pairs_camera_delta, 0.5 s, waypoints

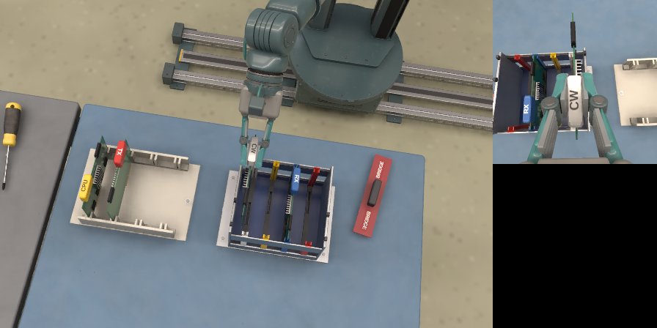R 10 -12 1033, -14 93 34, -99 -16 3, 13. Base. Camera 1182, 4 -38 -92

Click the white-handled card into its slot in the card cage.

position x=+8 y=+6 z=+13 rotation rx=+0.0 ry=+0.4 rz=-0.4 grip=-13 | base forward=+0 left=-1 turn_left=+0.0
